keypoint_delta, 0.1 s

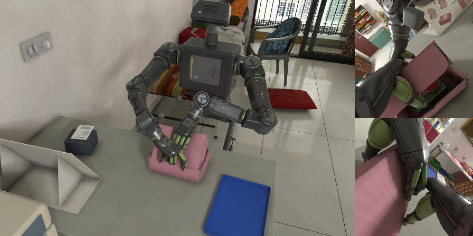R 0 841 936, 3 100 -3, 92 -4 -39, 96, tips 13 -8 124, 22 103 125, 6 103 126, -10 41 65, -22 39 59. L 32 810 1022, -10 99 -3, 53 8 84, 96, tips 18 9 123, 21 -109 123, 4 -108 125, -13 -107 122, -28 -104 102. Base. Camera 1703, 1 55 84, 100 -3 0

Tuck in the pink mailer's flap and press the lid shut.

R502504501500499499493503504t502499501i502499501m500500500l500500500 L499504497497497496507503513t500496501i501505502m500501501r500501500l500500500 B500500500
